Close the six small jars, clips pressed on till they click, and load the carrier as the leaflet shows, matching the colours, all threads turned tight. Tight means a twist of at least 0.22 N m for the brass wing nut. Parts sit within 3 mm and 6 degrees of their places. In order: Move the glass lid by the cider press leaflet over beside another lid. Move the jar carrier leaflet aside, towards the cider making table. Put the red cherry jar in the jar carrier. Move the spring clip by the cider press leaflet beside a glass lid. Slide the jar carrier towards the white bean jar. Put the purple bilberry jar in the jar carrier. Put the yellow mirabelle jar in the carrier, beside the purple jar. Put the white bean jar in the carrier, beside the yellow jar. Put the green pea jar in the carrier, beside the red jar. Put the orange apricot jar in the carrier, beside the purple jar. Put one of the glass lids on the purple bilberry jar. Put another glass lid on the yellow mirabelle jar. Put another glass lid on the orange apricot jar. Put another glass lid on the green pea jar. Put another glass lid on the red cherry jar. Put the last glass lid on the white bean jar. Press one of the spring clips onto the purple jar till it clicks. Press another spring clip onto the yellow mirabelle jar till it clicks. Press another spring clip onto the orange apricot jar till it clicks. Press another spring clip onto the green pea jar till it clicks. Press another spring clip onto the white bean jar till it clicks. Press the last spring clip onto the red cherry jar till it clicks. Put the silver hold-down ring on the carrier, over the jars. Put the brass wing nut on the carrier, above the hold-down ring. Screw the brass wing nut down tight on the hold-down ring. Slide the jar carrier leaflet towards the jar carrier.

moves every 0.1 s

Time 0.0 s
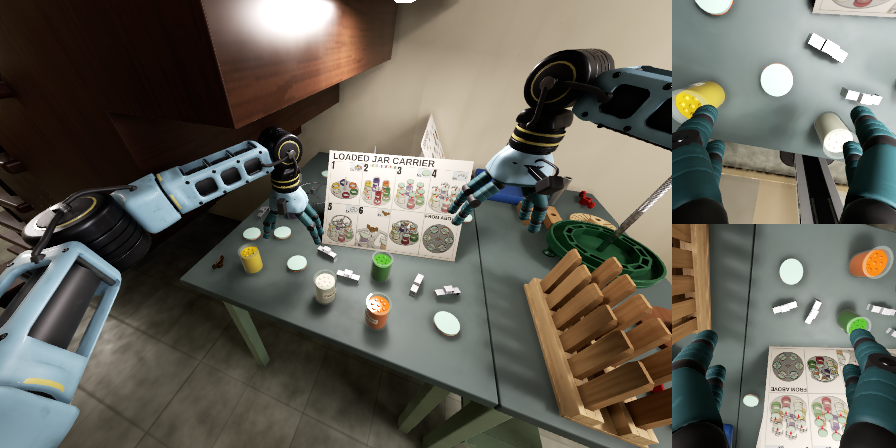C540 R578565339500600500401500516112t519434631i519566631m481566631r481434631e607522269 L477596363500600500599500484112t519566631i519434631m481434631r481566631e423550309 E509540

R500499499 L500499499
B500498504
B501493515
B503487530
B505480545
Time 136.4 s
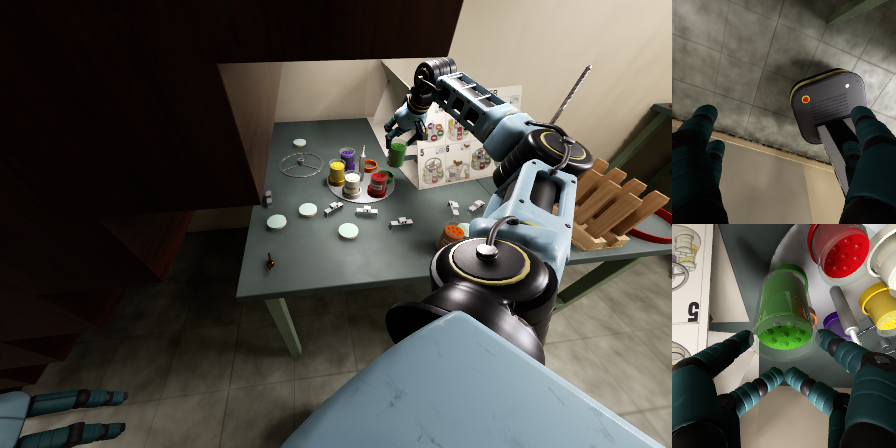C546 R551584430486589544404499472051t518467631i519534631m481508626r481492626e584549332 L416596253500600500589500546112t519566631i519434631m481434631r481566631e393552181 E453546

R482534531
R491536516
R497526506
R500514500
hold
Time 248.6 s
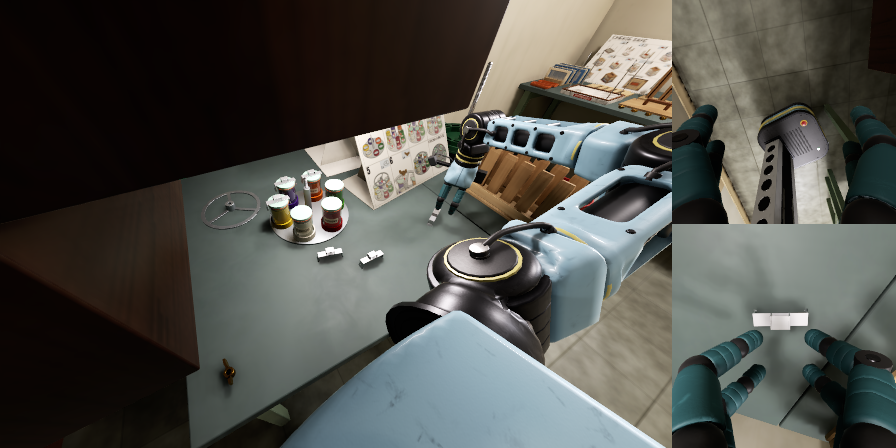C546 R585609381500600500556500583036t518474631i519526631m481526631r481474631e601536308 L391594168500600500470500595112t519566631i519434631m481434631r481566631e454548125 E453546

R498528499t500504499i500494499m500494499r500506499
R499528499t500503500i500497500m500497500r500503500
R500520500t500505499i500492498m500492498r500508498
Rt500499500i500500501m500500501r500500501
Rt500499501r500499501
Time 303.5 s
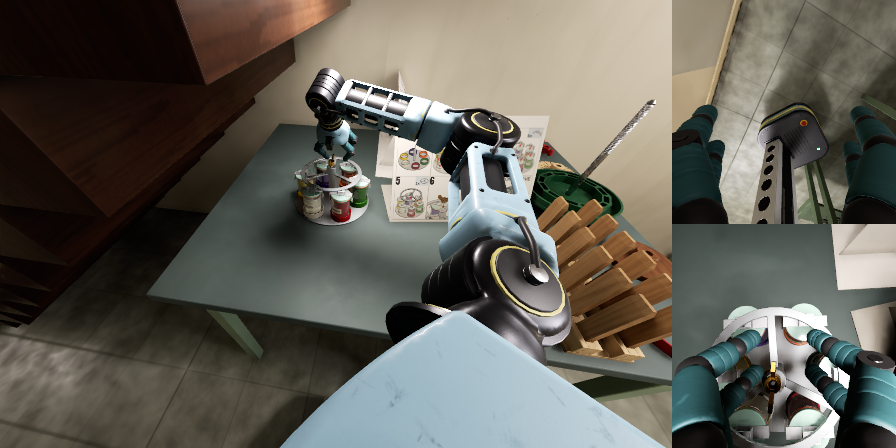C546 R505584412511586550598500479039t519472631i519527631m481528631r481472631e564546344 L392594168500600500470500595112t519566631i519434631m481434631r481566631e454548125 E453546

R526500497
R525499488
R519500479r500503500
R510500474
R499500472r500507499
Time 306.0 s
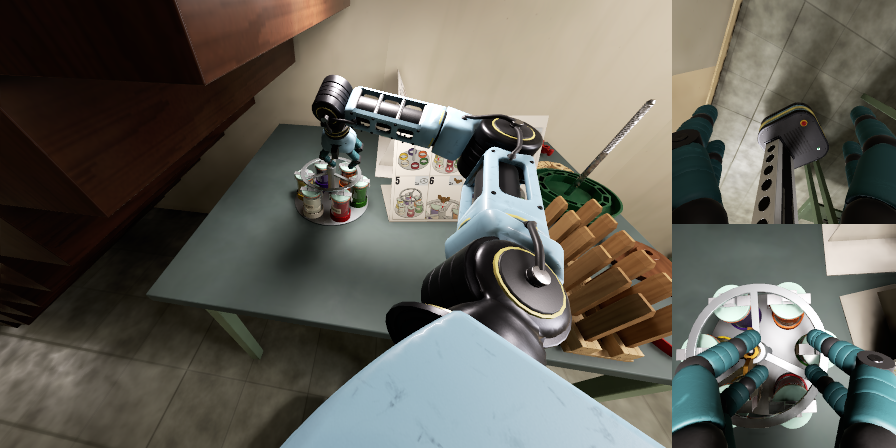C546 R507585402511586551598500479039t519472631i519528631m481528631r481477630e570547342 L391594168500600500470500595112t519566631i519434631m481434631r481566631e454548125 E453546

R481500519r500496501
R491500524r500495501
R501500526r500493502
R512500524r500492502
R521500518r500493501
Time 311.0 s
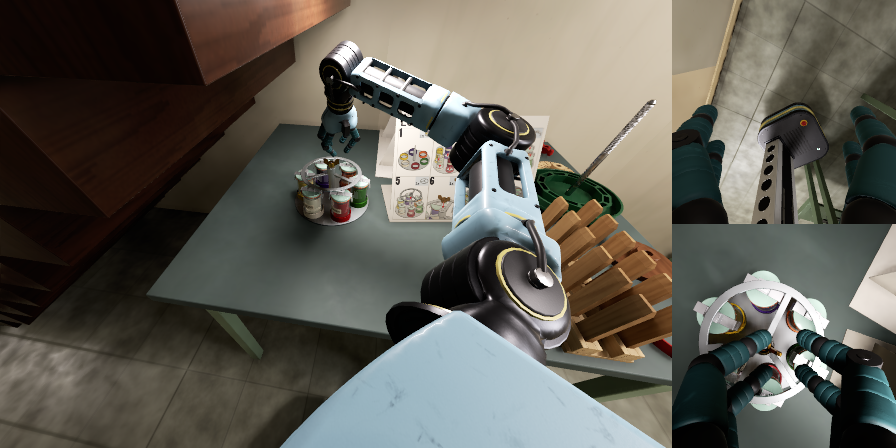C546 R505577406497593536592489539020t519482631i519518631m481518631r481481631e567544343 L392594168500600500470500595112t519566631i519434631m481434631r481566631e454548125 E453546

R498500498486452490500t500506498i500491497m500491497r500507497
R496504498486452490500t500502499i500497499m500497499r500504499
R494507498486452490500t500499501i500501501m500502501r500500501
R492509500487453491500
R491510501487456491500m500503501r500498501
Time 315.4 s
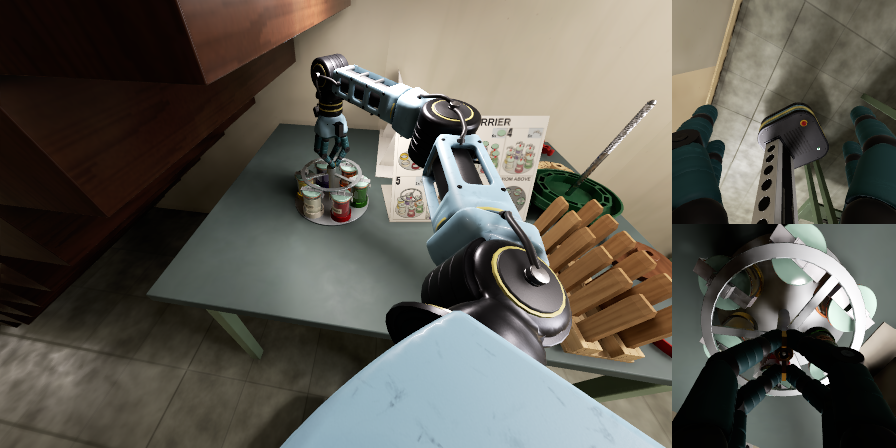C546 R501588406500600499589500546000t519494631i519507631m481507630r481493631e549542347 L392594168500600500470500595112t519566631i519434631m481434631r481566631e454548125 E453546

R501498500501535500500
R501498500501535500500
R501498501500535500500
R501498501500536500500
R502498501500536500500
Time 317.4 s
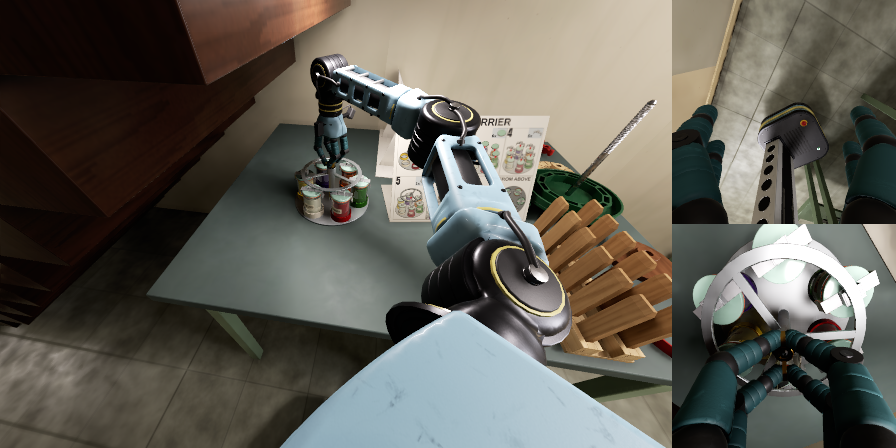C546 R500588406500600500573500432000t518493631i519506631m481507630r481494630e549543347 L392594168500600500470500595112t519566631i519434631m481434631r481566631e454548125 E453546

R501499500500508500500
R501499499500508500500
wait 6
R502499499
hold
hold
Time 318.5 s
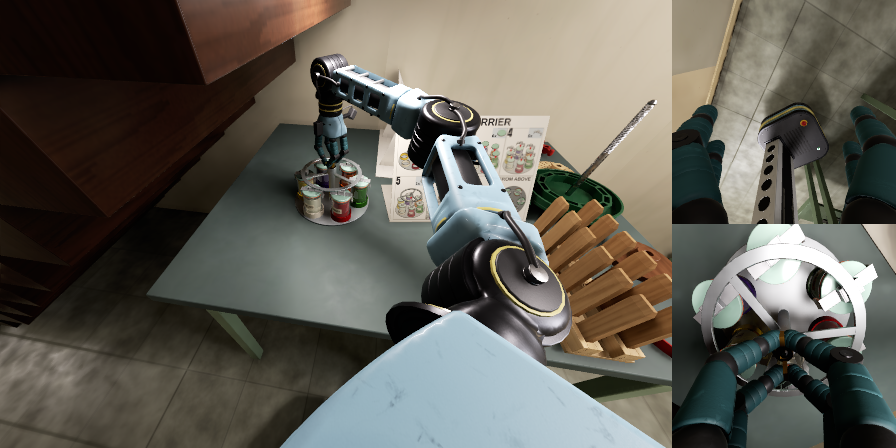C546 R501588406500600500568500427000t518492631i519506630m481508631r481495630e549543347 L392594168500600500470500595112t519566631i519434631m481434631r481566631e454548125 E453546

R502499489
R501499479
R500499466
R499498455t500527483m500466475r500533474
R498498448
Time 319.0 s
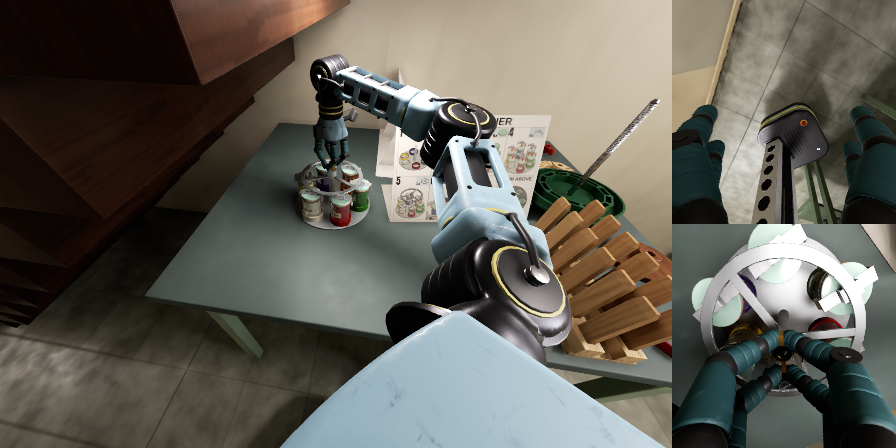C546 R501588399500600500568500426000t519492631i519505630m481507630r481493630e556543345 L392593167500600499470501595112t519566631i519434631m481434631r481566631e454548123 E453546

R496499447
R496499448
R496499448
R497498448
R497498447
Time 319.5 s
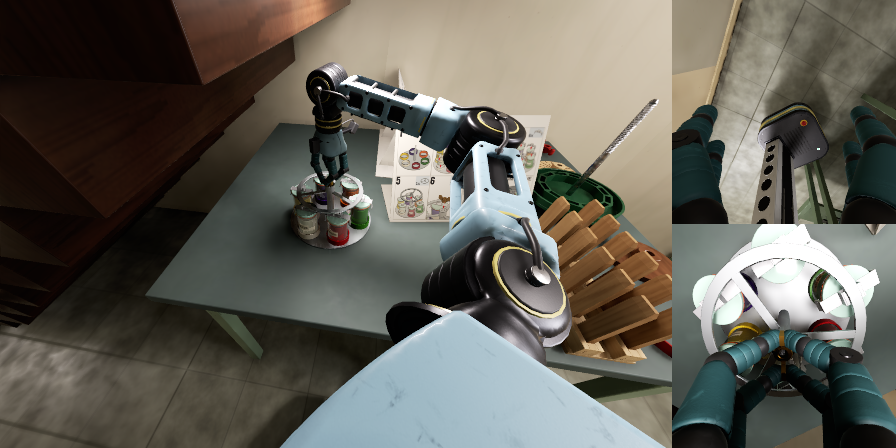C546 R500588381500600501567501426000t519492631i519505630m481506630r481493630e565545342 L392593167500600500470501595112t519566631i519434631m481434631r481566631e454548124 E453546

R497498447
R497499447
R497499447
R497499447
R497498447
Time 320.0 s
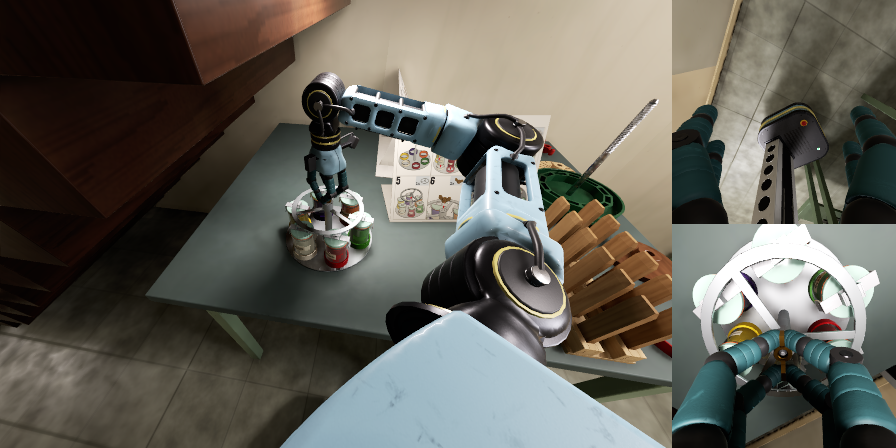C546 R499588362500600501567501426000t519492631i519505630m481506630r481493630e571546340 L392593167500600500470501595112t519566631i519434631m481434631r481566631e454548124 E453546

R497498448
R497499449
R497499451
R498499456
R498498463
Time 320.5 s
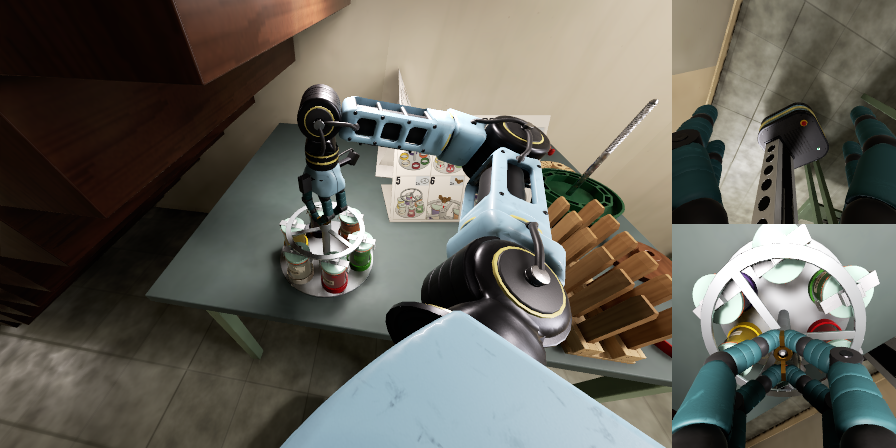C546 R498588345500600501567500426000t519492631i519505630m481506630r481493630e573547339 L392593167500600500470501595112t519566631i519434631m481434631r481566631e454548124 E453546

hold
R499499487
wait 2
Rt500526484i500466473m500468476r500535474
Rt500520489i500473481m500474483r500528482
Rt500507497i500490495m500491495r500510495
Rt500499500i500501500m500501500r500499500
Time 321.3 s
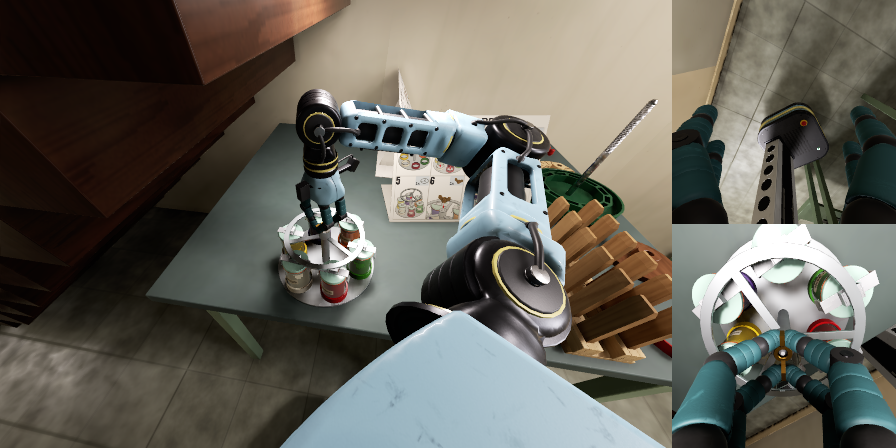C546 R497588341500600500567500426000t519492631i519506630m481507630r481492631e573547340 L392594168500600500470500595112t519566631i519434631m481434631r481566631e454548124 E453546

Rt500497500i500503500m500503500r500497500
Rt500496500i500505500m500505500r500496500
Rt500492499i500511500m500510500r500492499
Rt500492499m500508501r500491499
Rt500495500m500506501r500494500
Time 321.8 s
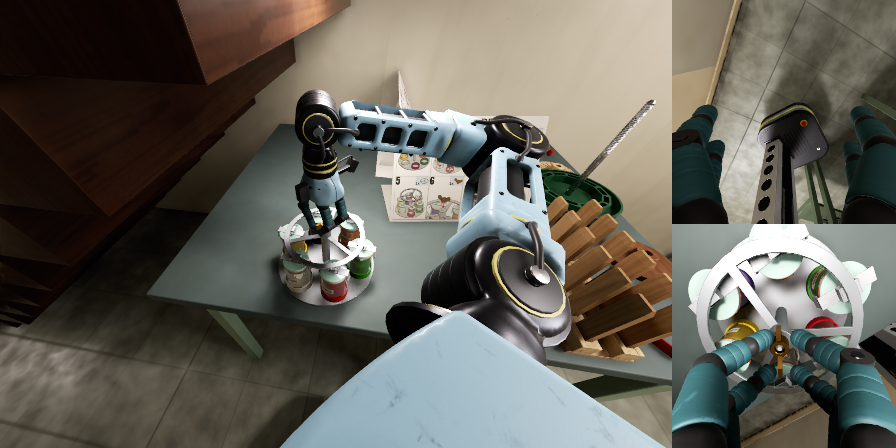C546 R497588341500600500567500426017t519482631i519515631m481515630r481483631e572547341 L392594168500600500470500595112t519566631i519434631m481434631r481566631e454548125 E453546

R501498500t500499500r500498500
R501488501t500501500
R502476503499502501500r500501500
R505465515494508504500
R509459528488514508500t500496500i500505500m500506500r500496500
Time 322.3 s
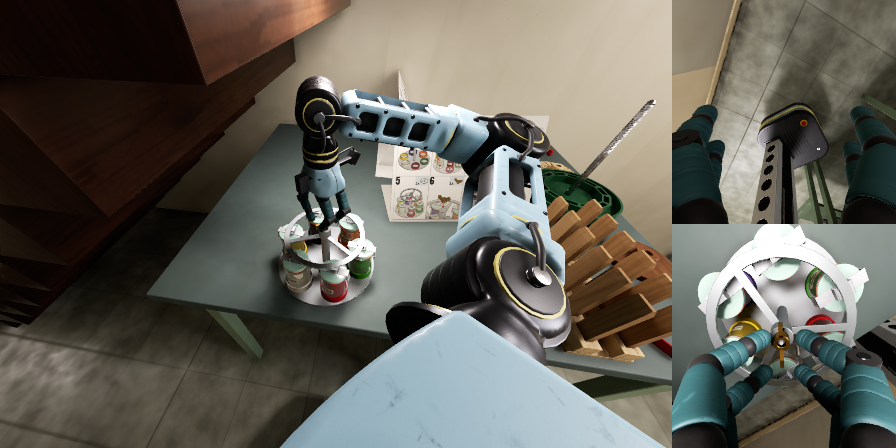C546 R498582342499600498566499425021t519481631i519518631m481518631r481481631e572546341 L392594168500600500470500595112t519566631i519434631m481434631r481566631e454548125 E453546

R510456539483520512500
R508455545481523515500m500504500
R501455546482524516500e499492499
R493457544483523516500
R485460541485521516500
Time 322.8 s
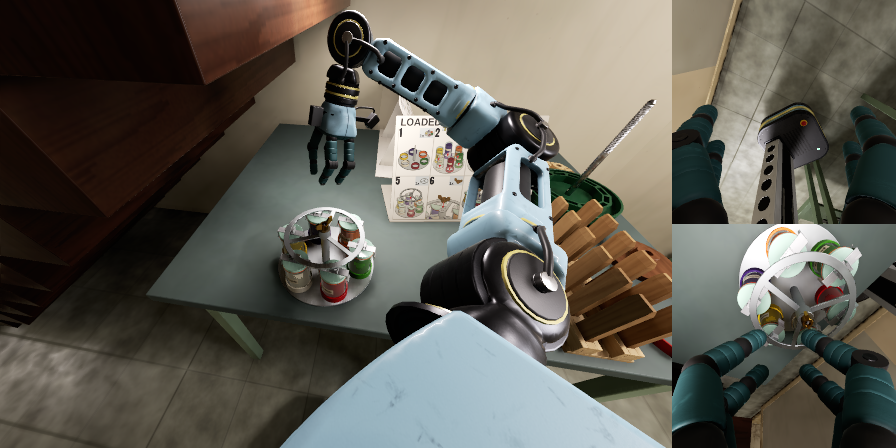C546 R498565358477595477542489410029t519477631i519523631m481523631r481477631e574544340 L392594168500600500470500595112t519566631i519434631m481434631r481566631e454548125 E453546

R481464537488520515500
R481470531491517513500
R484476524493514511500
R490484515
R495491507498505504500
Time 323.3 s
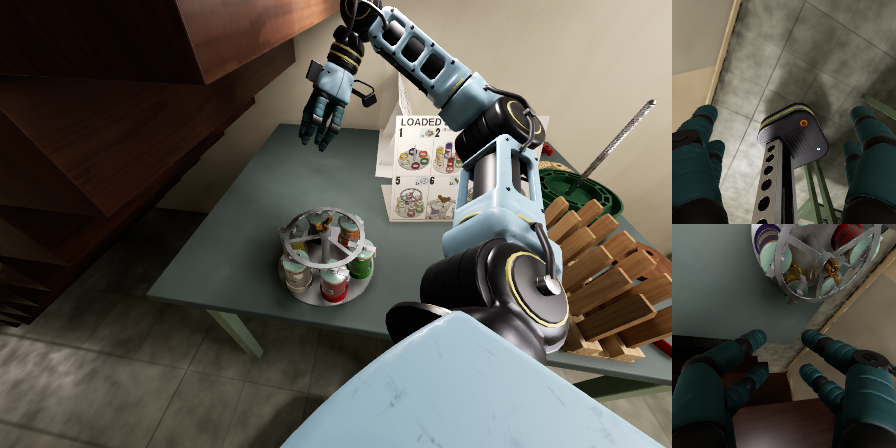C546 R491553370456585472525481405030t519477631i519523631m481523631r481477631e568541342 L392594168500600500470500595112t519566631i519434631m481434631r481566631e454548125 E453546

hold
hold
hold
hold
B502499496
B506495486
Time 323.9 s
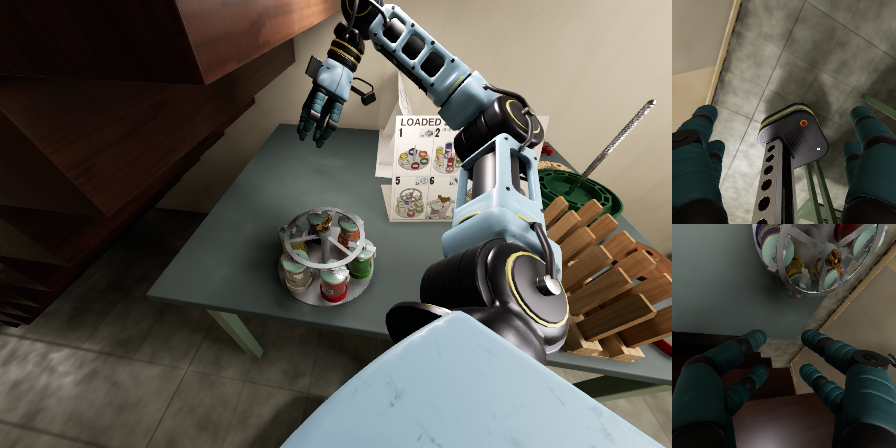C546 R491552371455585472523481405030t519477631i519523631m481523631r481477631e568540342 L392594168500600500470500595112t519566631i519434631m481434631r481566631e454548125 E453546

B512489470
B519483455
B524478442
B527474433
B529472427
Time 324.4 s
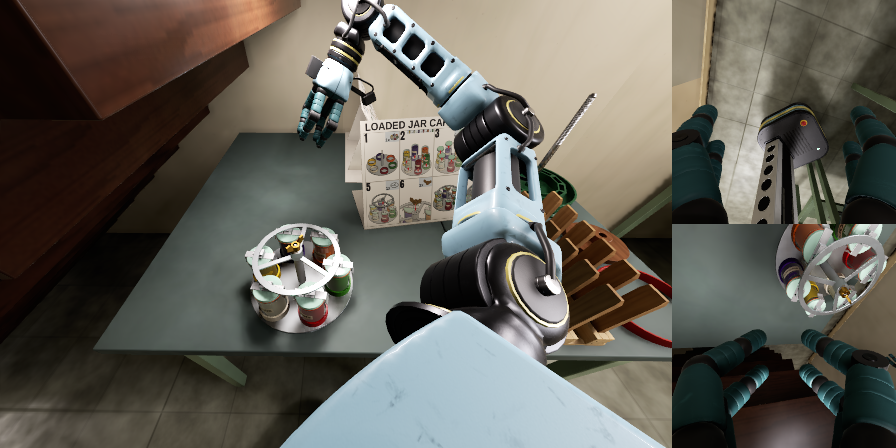C546 R491552371455585472523481405030t519477631i519523631m481523631r481477631e568540342 L392594168500600500470500595112t519566631i519434631m481434631r481566631e454548125 E453546

B530471426
B528472428
B526475435
B522480446
B517485460
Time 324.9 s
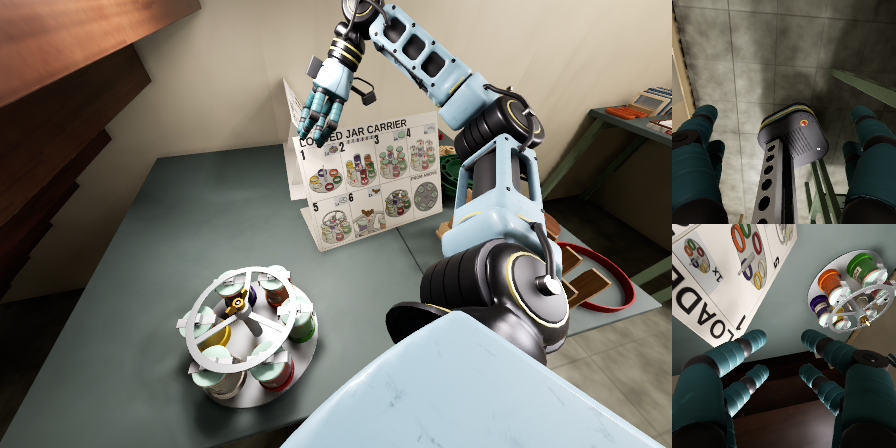C546 R491553370454585472523481405030t519477631i519523631m481523631r481477631e568540341 L392593167500600499470501595112t519566631i519434631m481434631r481566631e454548124 E453546

B510491475
hold
hold
hold
hold
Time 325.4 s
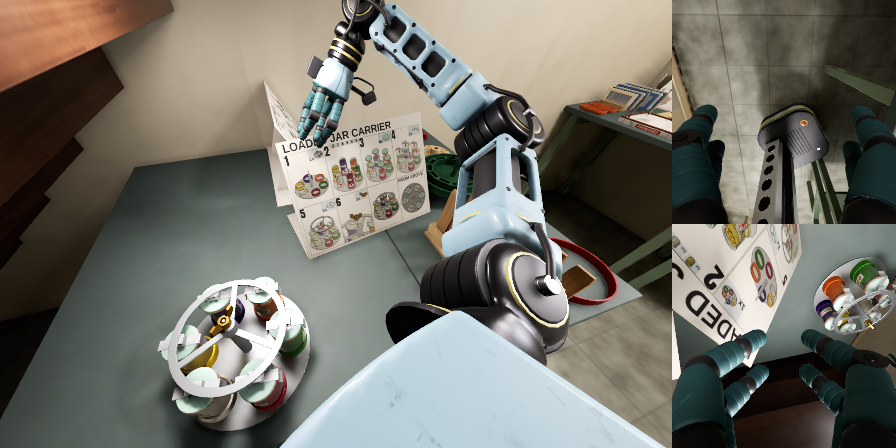C546 R491552370455585472523481405030t519477631i519523631m481523631r481477631e568541342 L392594168500600500470500595112t519566631i519434631m481434631r481566631e454548125 E453546

hold
hold
hold
R501499499
hold
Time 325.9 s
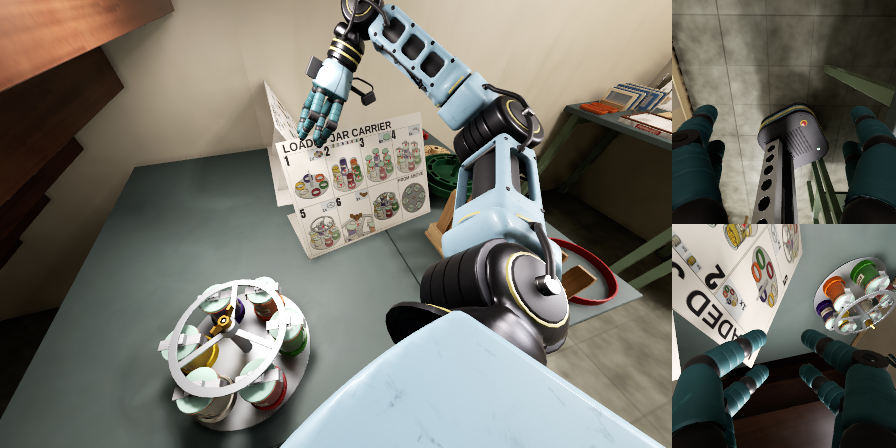C546 R491552371455585472523481405030t519477631i519523631m481523631r481477631e568540342 L392594168500600500470500595112t519566631i519434631m481434631r481566631e454548125 E453546

hold
hold
E512500
E539500
E572500
E598500
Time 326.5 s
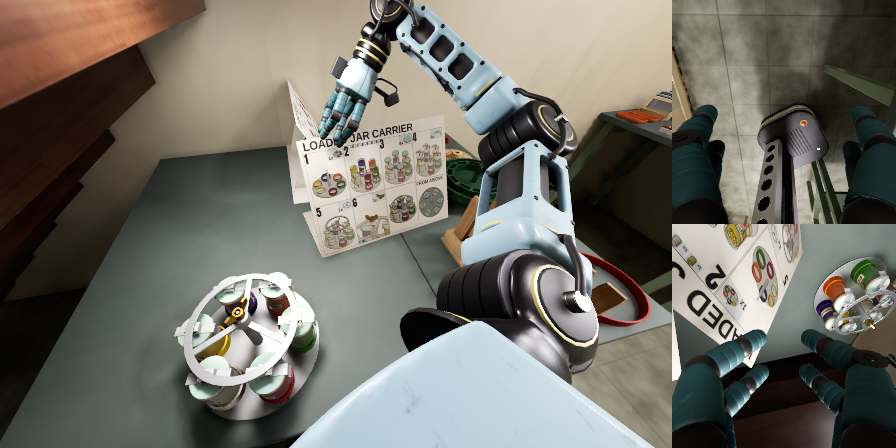C546 R508552371452585478511481402030t519477631i519523631m481523631r481477631e580540333 L384594182500600500482500598112t519566631i519434631m481434631r481566631e441548132 E460546

E606500
E592500
E561500
hold
hold
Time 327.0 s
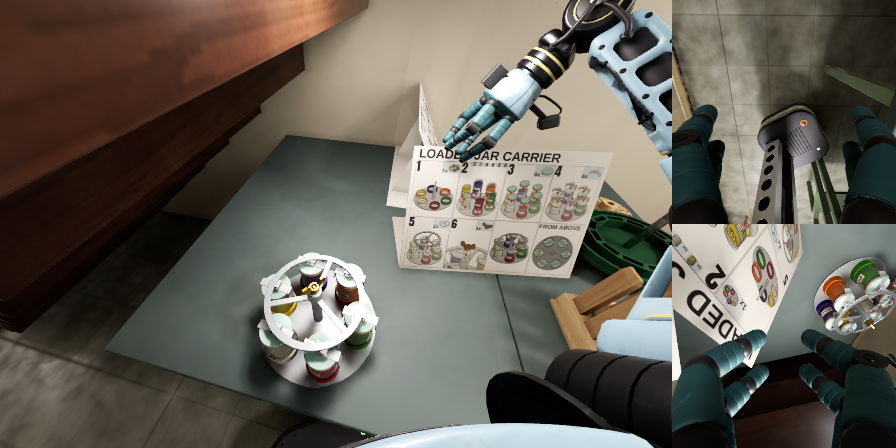C546 R564552358447585500470481406030t519477631i519523631m481523631r481477631e615540293 L374594236500600500524500597112t519566631i519434631m481434631r481566631e405548167 E484546

hold
hold
hold
hold
R497497511m500499500
R493495524t500503499i500495499m500494498r500505499
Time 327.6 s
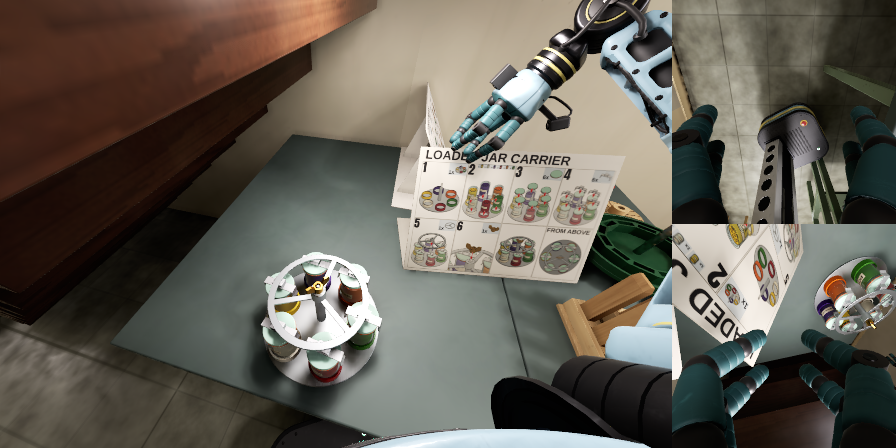C546 R566552358447585501469481407029t519477631i519523631m481522631r481477631e615540292 L374594238500600500526500597112t519566631i519434631m481434631r481566631e404548168 E485546

R489493537t500499500i500501500m500499500r500499500
R486494543t500503500i500495499m500495499r500504499
R487500540t500499501i500501501m500502501r500499501
R488508532
R492518516
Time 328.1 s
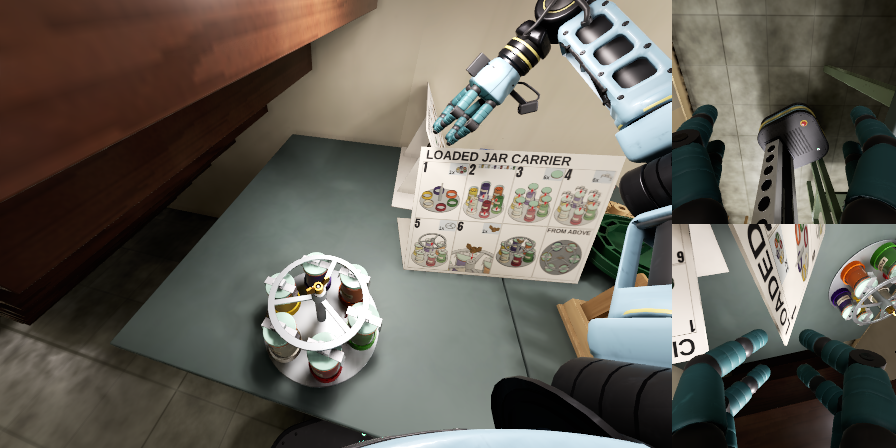C546 R561552373447585500469480407027t519478631i519521631m481521631r481478631e604536303 L374594237500600500526500597112t519566631i519434631m481434631r481566631e404548168 E485546

R496526502m500502500
R498528493
R499526488t500501500i500499500m500499500r500501500
R499523487t500505498i500493498m500493498r500507498
R499521487t500503500i500498500m500497500r500503500
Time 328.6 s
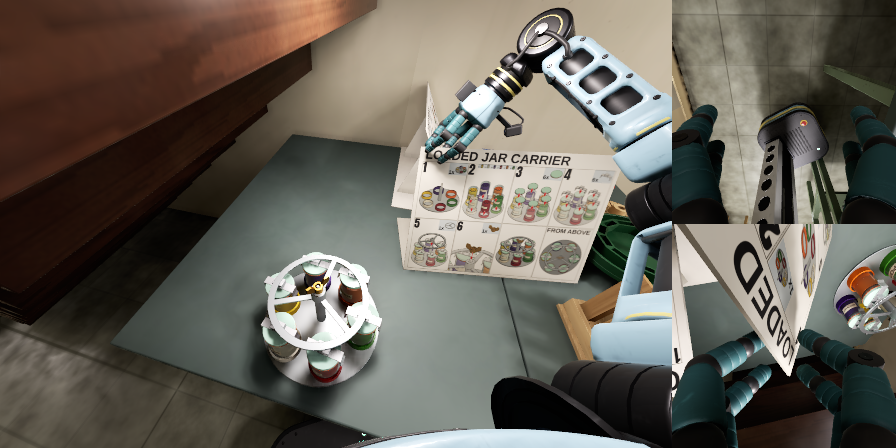C546 R560562371447585501469481407022t519481630i519519631m481518630r481481631e607540301 L374594237500600500526500597112t519566631i519434631m481434631r481566631e404548168 E485546

R500514491t500505499i500493498m500494498r500507498
R500508494t500499501i500501501m500501501r500499501
Rt500499501
Rt500504501i500497501m500498501r500503501
Rm500496500
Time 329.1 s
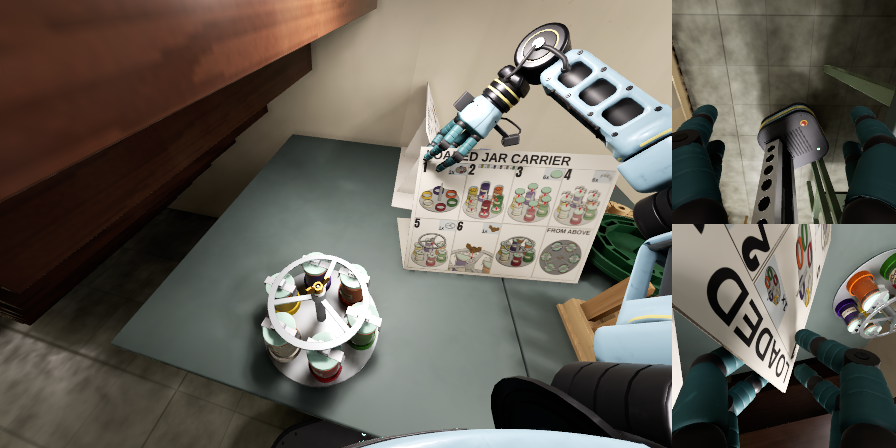C546 R559565369447585501469481407017t519484632i519516631m481517631r481484631e610542299 L374594237500600500526500597112t519566631i519434631m481434631r481566631e404548168 E485546

Rt500506500i500495500m500495500r500505500
R501499499t500506500i500495500m500495500r500505500
Rt500506499i500495500m500496500r500505500
Rt500506499i500495500m500496500r500505500
Rt500506500i500495500m500495500r500505500
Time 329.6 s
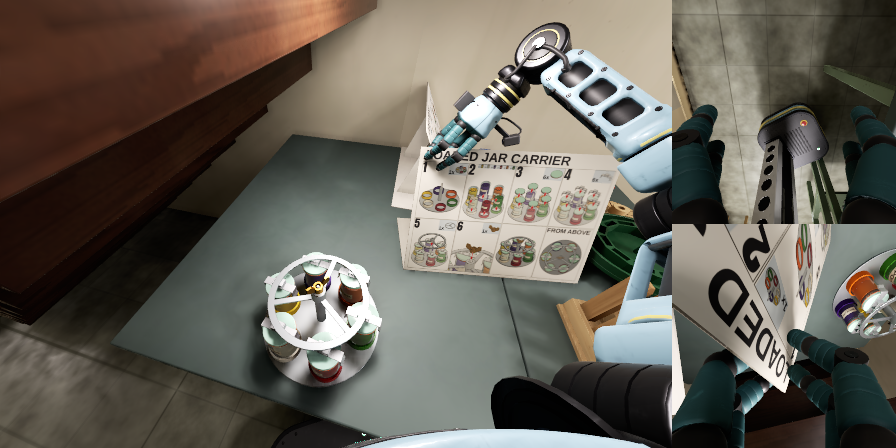C546 R560565369447585501469481407002t519492631i519510632m481510631r481491631e610542299 L374594237500600500526500597112t519566631i519434631m481434631r481566631e404548168 E485546

Rt499500500i500499500r500505500
Rt500502499i500495498m500497499r500503499
Rt500507496i500488494m500490495r500510495
Rt500512493i500481490m500484491r500517490
Rt500513494i500480490m500482491r500518490
R499499499t500512494
R491499500501501500500i500482491m500484492
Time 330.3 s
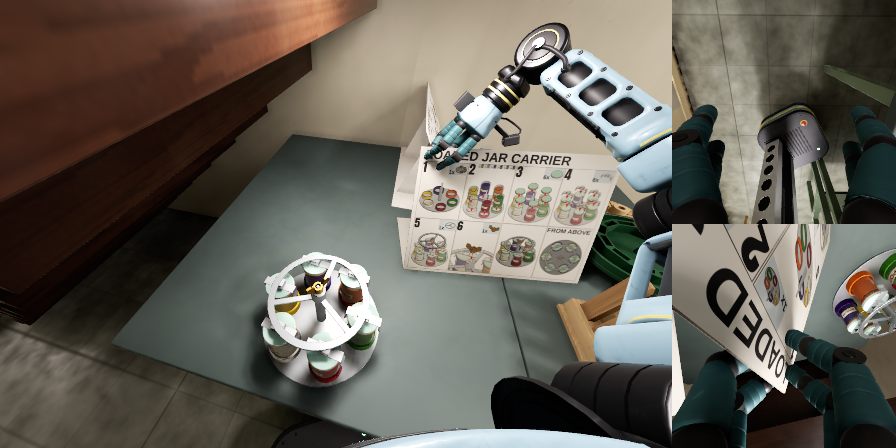C546 R559565369447585500469481407000t519493630i519508631m481508630r481493631e610542299 L374594237500600500526500597112t519566631i519434631m481434631r481566631e404548168 E485546

R482499502
R470499504501502500500
R463499505500503500500
R458499506500504500500e486494512
R456499505e484493513
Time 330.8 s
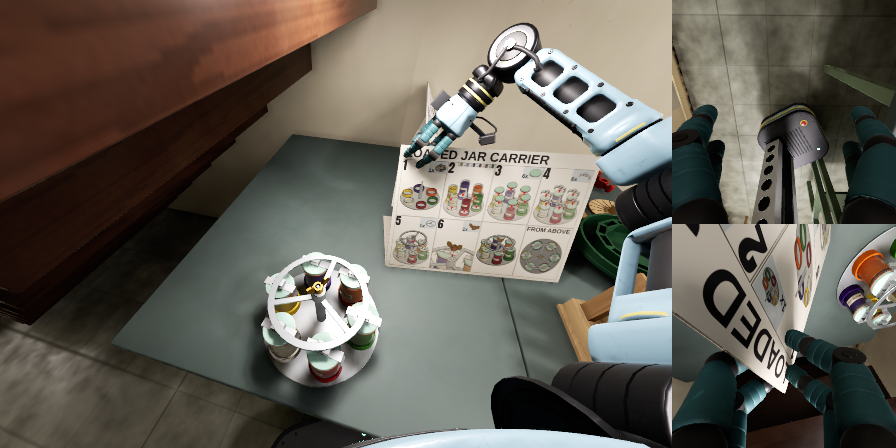C546 R547565371447585502466481408000t519493631i519508631m481508630r481493631e606541302 L374594237500600500526500597112t519566631i519434631m481434631r481566631e404548168 E485546

R456499505501503500500
R456499505501504500500
R455499506
R455499506500504501500
R455499506500504501500
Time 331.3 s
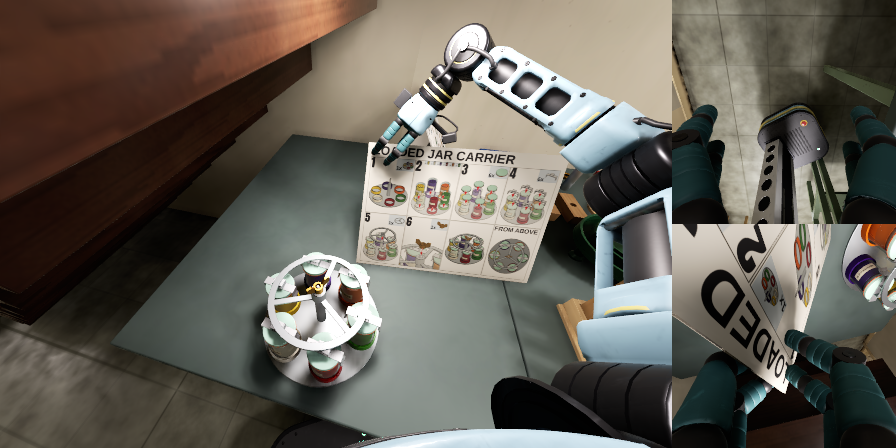C546 R529565374447585504462481409000t519493631i519507631m481508630r481493631e599539308 L374594237500600500526500597112t519566631i519434631m481434631r481566631e404548168 E485546

R456499506501504500500
R456499506501504500500
R456499506501504500500
R457499506
R460499506501503500500
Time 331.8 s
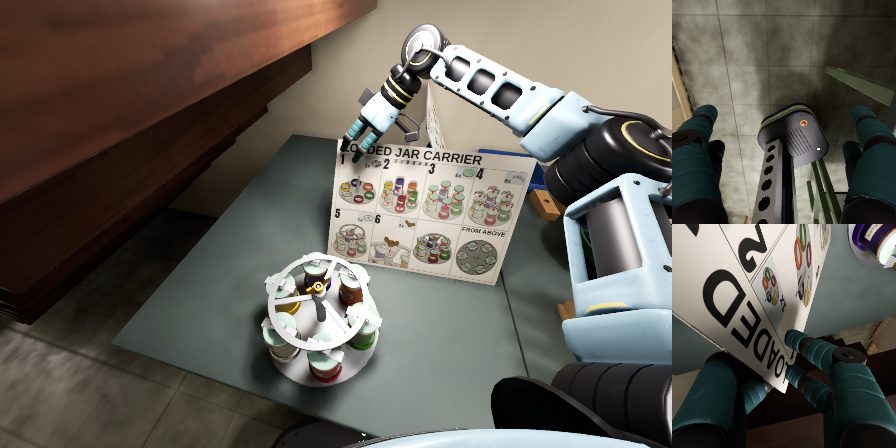C546 R511565377447585507459481411000t519493631i519508631m481508630r481493631e588537314 L374594237500600500526500597112t519566631i519434631m481434631r481566631e404548168 E485546

R465499504501503500500
R472499503
R483499501
R492499500
R498499500500501501500
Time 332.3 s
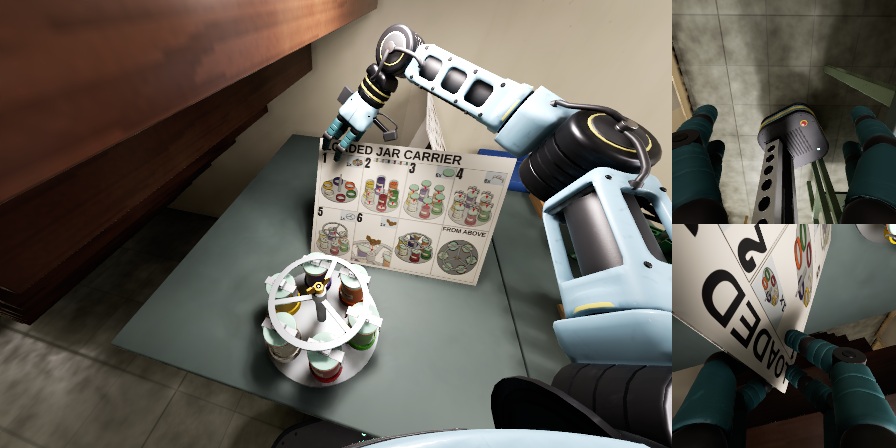C546 R503565378448585508457482412000t519493631i519508631m481508630r481493631e580536317 L374594237500600500526500597112t519566631i519434631m481434631r481566631e404548168 E485546

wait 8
Rt500509496i500487494m500488494r500514493
Rt500503499i500496498m500496498r500505498
Rt500499500i500501500m500501500r500499500
R501500499t500497500i500503500m500503500r500497500
Rt500495500i500505500m500505500r500495500
Rt500486499i500514500m500514500r500485499
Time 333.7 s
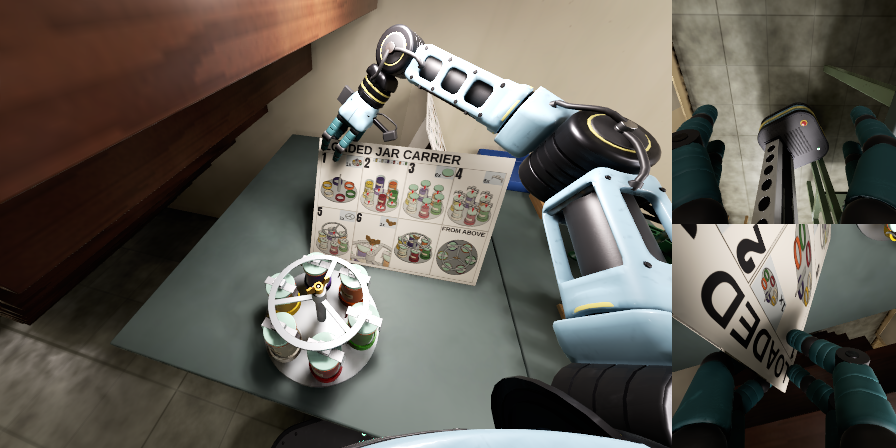C546 R502565378447584508456481412006t519489631i519511631m481511630r481490631e580536317 L374594237500600500526500597112t519566631i519434631m481434631r481566631e404548168 E485546

Rt500488500i500512500m500511500r500487500
Rt500493500i500508500m500507500r500492500
hold
hold
R502498500
R503489504
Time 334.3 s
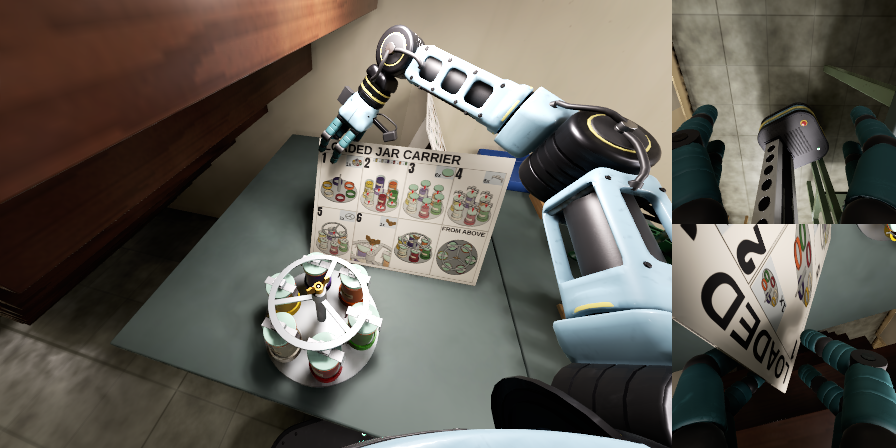C546 R503565378447584508456481412028t519478631i519522631m481521631r481478631e580536317 L374594237500600500526500597112t519566631i519434631m481434631r481566631e404548168 E485546

R504479509
R504470514
R505467513
R508468503
R512472488
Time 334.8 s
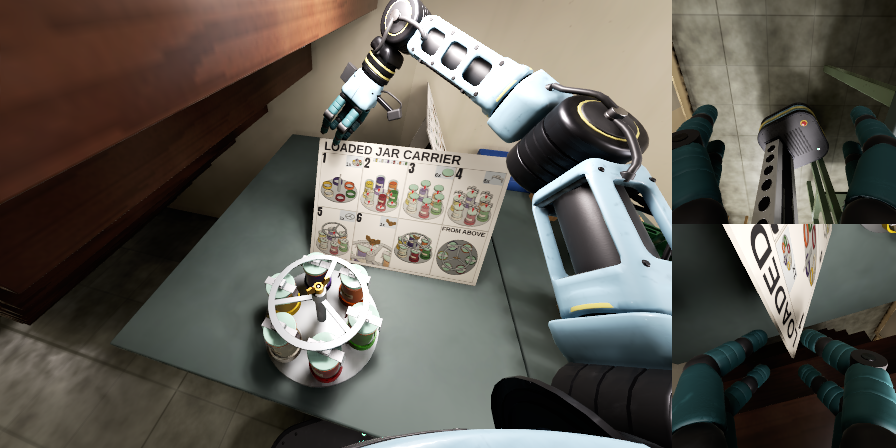C546 R504555382447584508456481412028t519478631i519522631m481521631r481478631e574532317 L374594237500600500526500597112t519566631i519434631m481434631r481566631e405548168 E485546

R517477470e530489489
R520483456500498499500
R524489445499493498500
R525494440498487497500t500494500i500506500m500507500r500493500
R527496438498483496500t500489500i500511500m500512500r500489500
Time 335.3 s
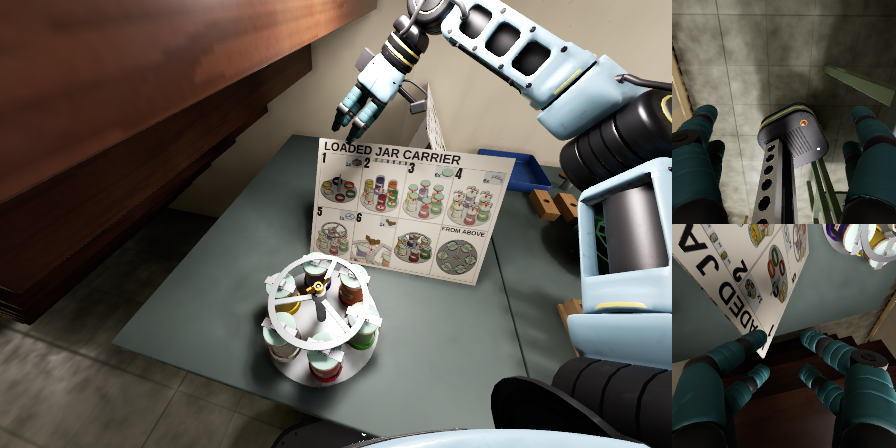C546 R511549367448585506460482410030t519477631i519523631m481523631r481477631e589530312 L374594237500600500526500597112t519566631i519434631m481434631r481566631e404548168 E485546

R527498438497480495500r500490500
R527498437497479495500
R527498439497480495500
R524499446498482495500
R519499457498485496500
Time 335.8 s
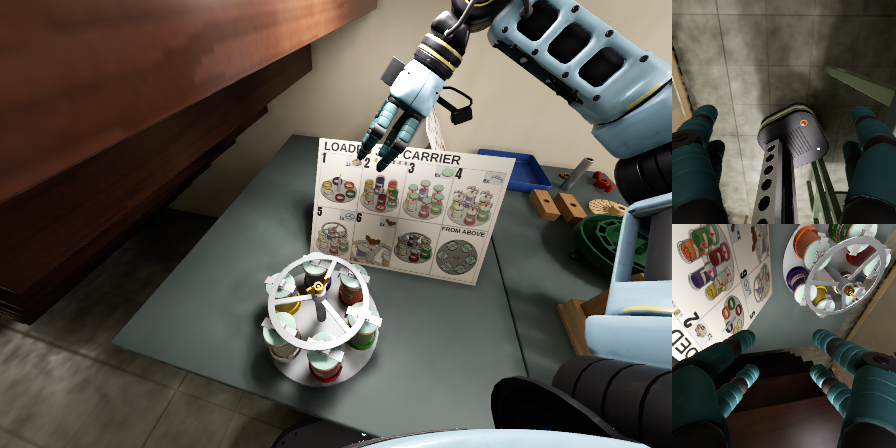C546 R522548343454588492483482403049t519467631i519533631m481533631r481468631e601532305 L374594237500600500526500597112t519566631i519434631m481434631r481566631e404548168 E485546

R512500472
hold
R503500494
hold
hold
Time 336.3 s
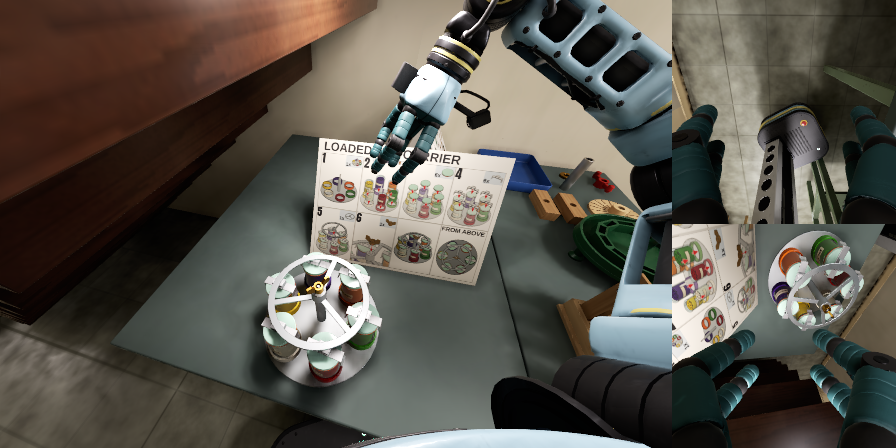C546 R525548336457589487491481402049t519467631i519533631m481533631r481467631e604533303 L374594238500600500526500597112t519566631i519434631m481434631r481566631e404548168 E485546

hold
hold
hold
hold
hold
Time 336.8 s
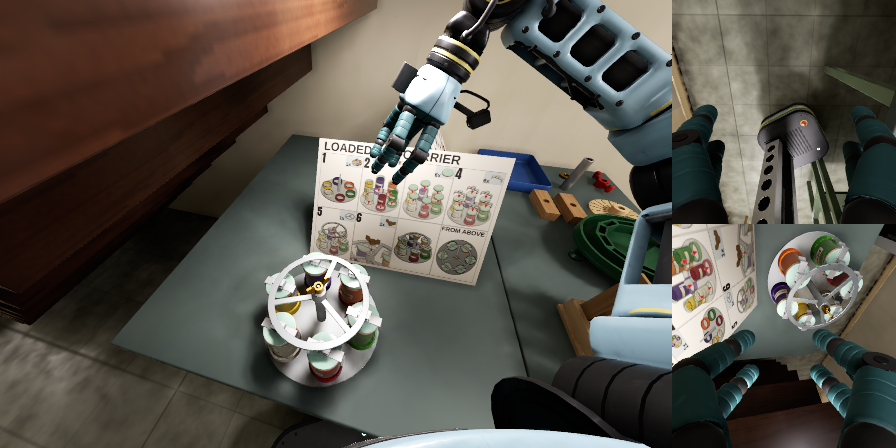C546 R525548336457589487491481402049t519467631i519533631m481533631r481467631e604533303 L374594238500600500526500597112t519566631i519434631m481434631r481566631e404548168 E485546

hold
hold
hold
hold
hold
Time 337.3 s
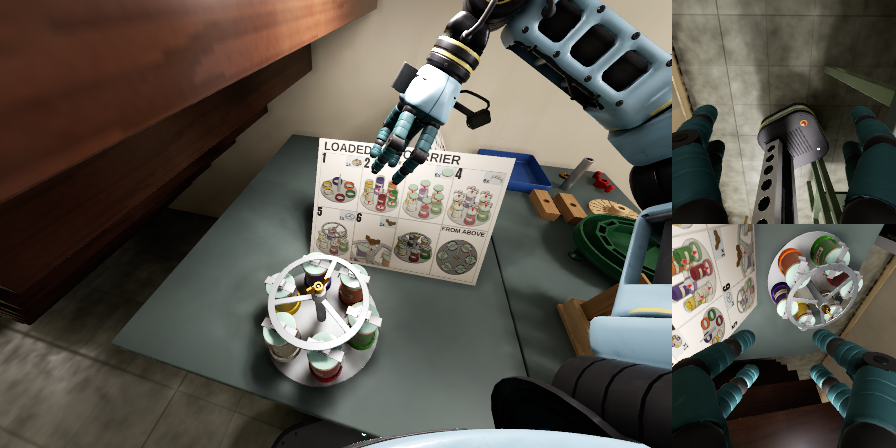C546 R525548336457589487491481402049t519467631i519533631m481533631r481467631e604533303 L374594238500600500526500597112t519566631i519434631m481434631r481566631e404548168 E485546

done
